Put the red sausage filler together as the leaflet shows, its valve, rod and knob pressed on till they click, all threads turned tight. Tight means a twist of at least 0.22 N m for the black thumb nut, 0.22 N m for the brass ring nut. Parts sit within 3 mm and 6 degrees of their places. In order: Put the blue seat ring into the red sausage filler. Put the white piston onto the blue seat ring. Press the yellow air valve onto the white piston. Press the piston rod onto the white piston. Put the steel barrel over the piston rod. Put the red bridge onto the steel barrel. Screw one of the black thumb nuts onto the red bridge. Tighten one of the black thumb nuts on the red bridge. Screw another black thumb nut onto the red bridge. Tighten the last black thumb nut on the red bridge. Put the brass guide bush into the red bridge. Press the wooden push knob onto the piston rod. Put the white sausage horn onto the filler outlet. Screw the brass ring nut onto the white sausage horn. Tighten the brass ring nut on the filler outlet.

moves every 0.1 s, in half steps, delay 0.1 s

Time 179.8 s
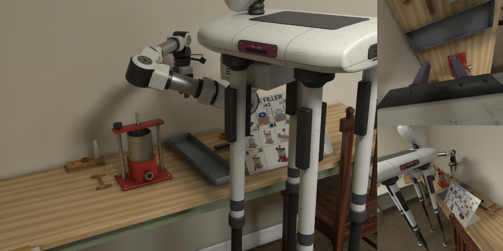C523 R489655703499600501537501407051e454603617

R595558575501486499503e494530627
R593560576500486500500
R592558575500486500500
R593556574501486499500
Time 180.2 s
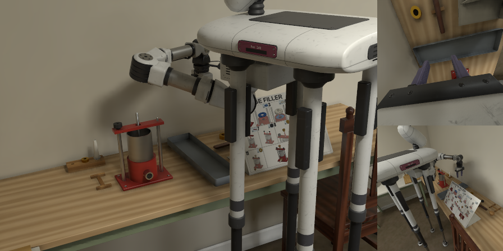C523 R508667718499600500547500411054e453607643

R593556573503486500500
R592558575503486500500
R593558576501486499503
R593558576501486499500
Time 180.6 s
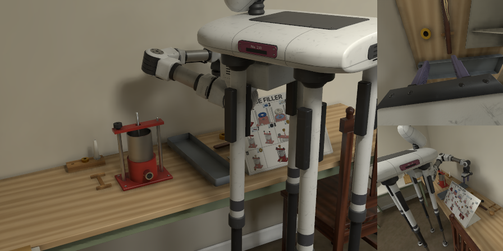C523 R525677731499600501554501416054e462609668

R591558576503486500504
R592558575503486500500
R591556576503486500500
R592556578501486499500
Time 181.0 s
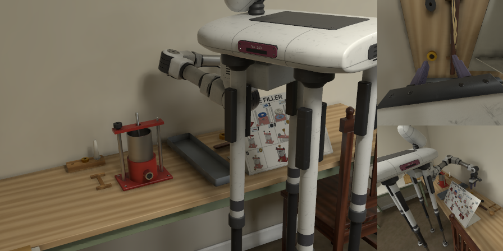C523 R547691749500600501563501423058e476615690

R591556576501486499500
R583556569501486499500
R572554561501488501503
R550554544501492501500
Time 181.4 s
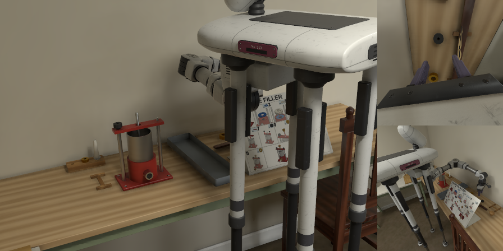C523 R564701761500600500570500428058e494624706

R527552527503496500500
R508546514
R500536506
R499520501
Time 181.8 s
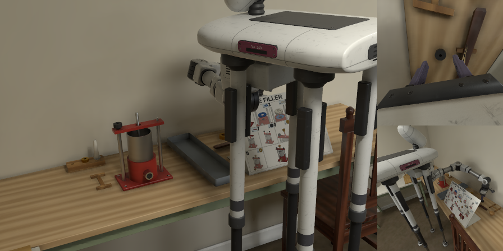C523 R571711768500600501573501431061e504631711

hold
R499500501
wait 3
R500510500
R501520499500498500500
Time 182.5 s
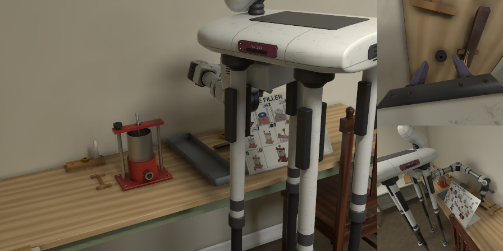C523 R571714768500600502572501431061e504632711

R500528497
R500530497
R499528499
R500524500
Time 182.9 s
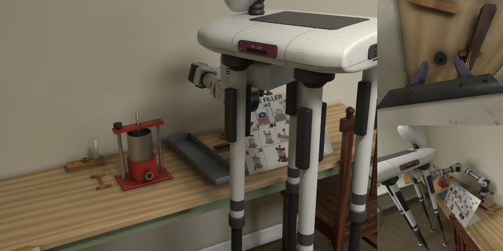C523 R571719768500600501573501432061e504635711

R500520500
R500518500
hold
R500504500
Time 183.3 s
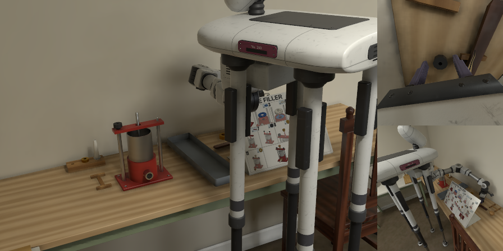C523 R571723768500600501573501432061e505637712

hold
R500500500500500500461
hold
hold
hold
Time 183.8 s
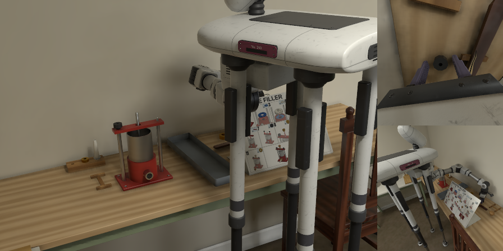C523 R571724768500600502573501432058e505638712

hold
hold
R500494500
R500486500
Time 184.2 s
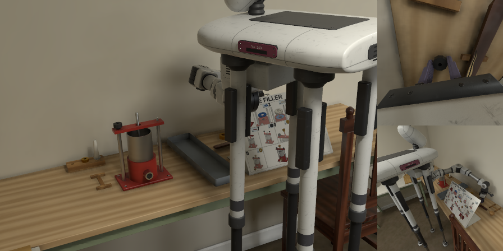C523 R571724768500600502573501432033e505638712

R500474500
R500464500
R500460500
R500464500
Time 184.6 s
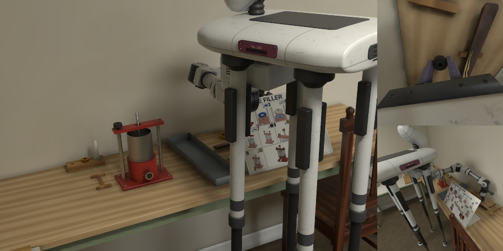C523 R571718768500600502573501432033e504635711

R500474500
hold
hold
hold
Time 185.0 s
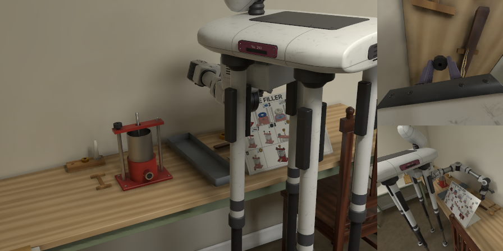C523 R571714767500600502573501432033e503632711

R493496493500492500500
R484492484500484500500
R469482472500472500500
R453474459499460499500
R438466443499446499500
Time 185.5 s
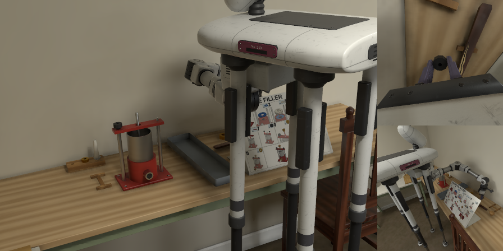C523 R568712764500600502580501440033e499630709

R426460432500434500500
R418456426499428501500
R415454424497424500500
R414454422497424500500
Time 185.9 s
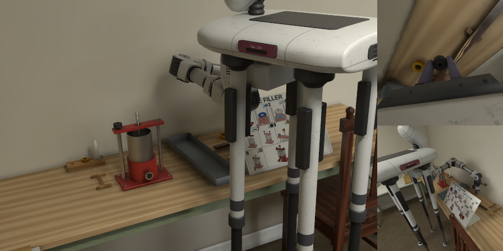C523 R553704751500600502598500480033e483621698

R415454421499424501500
R415454421499424501500e433452402
R414454422499424499500e436464394
R415454424499424499500e435486387
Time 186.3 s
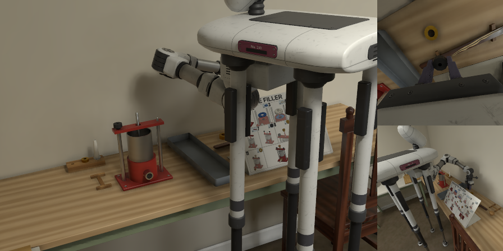C523 R536695735499600502594500533033e468611680

R415454424497424500500e442488383
R415454424499424501500e446500376
R414454422499424501500e456498369
R414454422499422499500e472490364
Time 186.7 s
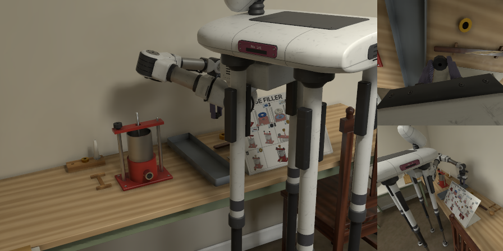C523 R518686720500600501564499577033e456608656

R412454424497422500500e480496364
R415452424499424501500e487508363
R414454422499424501500e503500364
R412454424499424499500
